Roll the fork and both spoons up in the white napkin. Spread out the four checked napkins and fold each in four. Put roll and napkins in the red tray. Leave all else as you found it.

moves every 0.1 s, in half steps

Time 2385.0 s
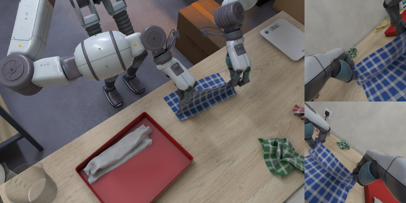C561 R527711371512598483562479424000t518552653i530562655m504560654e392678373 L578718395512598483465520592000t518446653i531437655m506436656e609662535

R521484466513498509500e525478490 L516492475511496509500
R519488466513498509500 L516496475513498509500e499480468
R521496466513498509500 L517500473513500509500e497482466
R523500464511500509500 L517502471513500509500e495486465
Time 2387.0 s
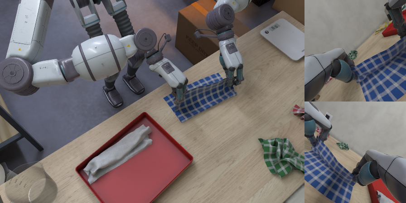C561 R523721377521593471558464426000t518552653i530562655m504559654e384687377 L575723399520594471471534589000t518446653i531437655m506436656e608668543

R483534529485500489500 L486526521485502489500
R484532525487500491500 L486528517487502489500
R488528519491500493500e487520513 L491524513491502491500
R491522513492500495500e491514509 L493518509493502493500
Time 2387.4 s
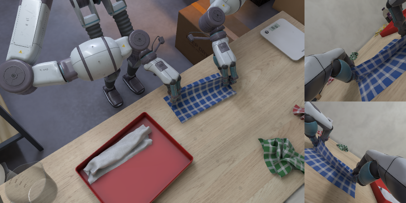C561 R519728383528588461555452431000t518552653i530562655m504559654e380694381 L573728403528588462475545586000t517446653i531437655m506436656e607675547

R495512506e495508506 L497510506
R498506502498500498500e498504502
hold
hold
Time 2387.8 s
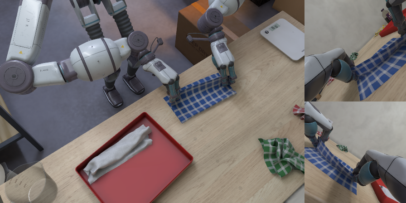C561 R519729384530586459554450432000t518552653i530562655m504559654e380695382 L572729403529587460477547585000t517446653i531437655m506436656e607676549

hold
hold
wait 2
R498500502 L498500504
R497500506 L497500506
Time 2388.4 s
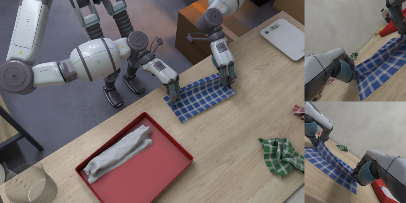C561 R518729384530586460554450432000t518552653i530562655m504559654e380695382 L572729404529587460476547585000t517446653i531437655m506436656e607676549

R495500508 L495498510
R495500508 L493498511e501494506
R493500507 L495498512e501494506
R495498506 L497500508e500496504
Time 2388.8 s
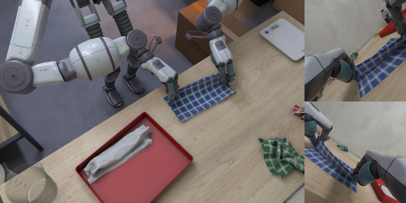C561 R517729385530586460554450432000t518552653i530562655m504559654e379695382 L571729406529587460476547585000t517446653i531437655m506436656e607675550

L498502504
hold
hold
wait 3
Rt506525489i499485494m503495496 Lt507473488i497517492m501509494
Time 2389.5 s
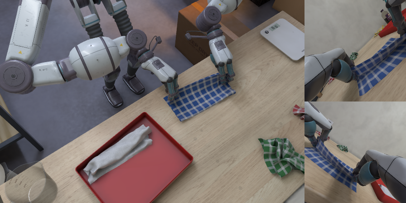C561 R517729386530586459554450432000t518552653i530562655m504559654e379695382 L571729406529587460476547585000t517446653i531437655m506436656e607675550

R498500502t504504497i500500498m502508499 Lt505496496i498500498m500497497
Rt503488500i500514501m501517501 Lt505512500i500486501m500490500
R500500500t502483501i500517501m501515500 L498500502t506518501i502486500m500486499
Rt503482502i499519500m501514501 Lt505520501i502484499m500487499
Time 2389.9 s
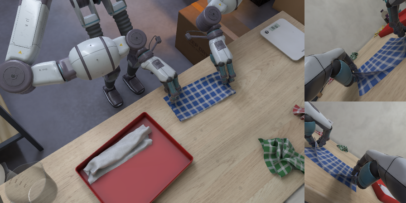C561 R517729386530586459554450432010t521543653i530573655m506574654e379695382 L571729406529587460477547585010t521456653i529426655m506426655e607675550

Rt501492500i500509499m500507500 Lt501510500i501493499m500493499
Ri500502499m500503500 Lt500502500i500498500m500499500
Rt500501500i500498500
hold
R498500502 L500500502
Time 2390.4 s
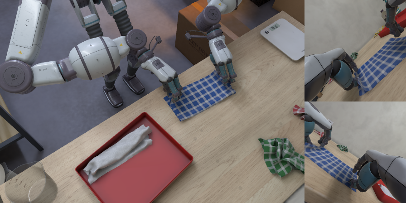C561 R517729386530586459554450432025t522535653i530580655m506581654e379695382 L571729406529587460477547585025t522465653i530420655m506419655e607675551

Rt500501500
L500498502
R500500502 L500498502
L500500502
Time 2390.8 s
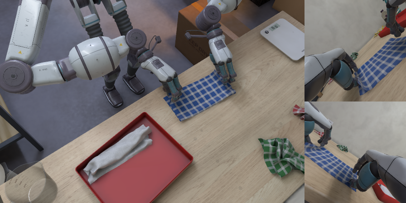C561 R517729386530586459554450432025t522535653i530580655m506581654e379695382 L571729407529587460477547585025t522465653i530420655m506419655e607675551

L498500502
hold
R500498500
hold
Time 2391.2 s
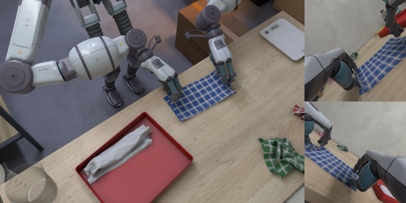C561 R517729386530586459554450432025t522536653i530580655m506581654e379695382 L570729407529587460477547585025t522465653i530420655m506419655e607675551

hold
hold
R493500507 L497500510
R489500515502500502500 L492500519
R484500521 L487498527502500502500
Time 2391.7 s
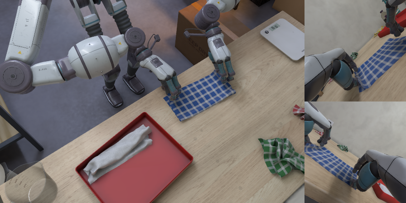C561 R515729388529587460554450432025t522536653i530580655m506581654e378695382 L569729410529587460476547585025t522465653i530420655m506419655e607675553

R484498525504500502500 L485498531504500502500
R482500524506500505500e498496498 L485498533506500503500
R484498523506500505500e500494496 L487498531506500505500
R486496519506500505500 L490498525506500505500
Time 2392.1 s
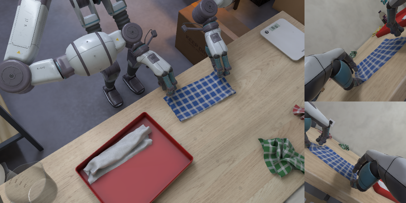C561 R512728393527589463555454431025t522536653i530580655m506581654e377695382 L566728416526589463475543587025t522465653i530420655m506419655e607674557

R489494513506500505500 L492494521506500505500e503482510
R493486507509500507500 L492484517509500507500
R493474505511500509500 L497474512511500509500
R496468504511500509500 L499470508511500509500
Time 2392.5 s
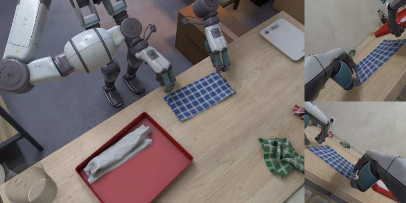C561 R510725395523592469557461428025t522536653i530580655m506581654e377693381 L565725420522592469473537589025t522465653i530420655m506419655e608670559

R496472502509500507500 L499472506509500507500
R498482500506500505500 L500480504508500505500
hold
hold
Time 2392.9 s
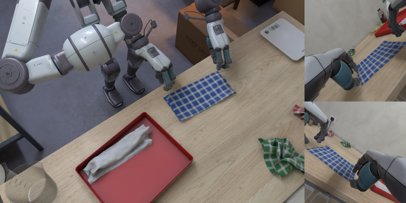C561 R509722395521594472558465426025t522536653i530580655m506581654e378690380 L565721421519594473472532591025t522464653i530420655m506419655e609666558

hold
R509498491502494502500t500496500i500504500m500503500 L498498500500504500500t500503500i500497500m500497500
R516494477504488502500t500493500i500507500m500507500e491476493 L496494502502510502500t500507500i500493500m500493500
R523492466504482502500t500491500i500509500m500509500e485466491 L494492501504514504500t500509500i500491500m500491500
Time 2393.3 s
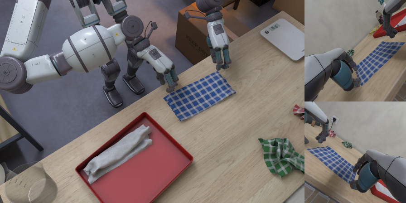C561 R512721393521595475563467429034t521531653i530585655m506586654e378688379 L564721421517595472476531592034t521469653i530415655m506415655e609665559

R528490462504478502500e485464491 L492490501505518507500t500507500
R532490459506476505500e487462489 L490490501505522507500
R534488455506472505500 L490488499505524507500
R535488453506470505500 L490490499507526507500
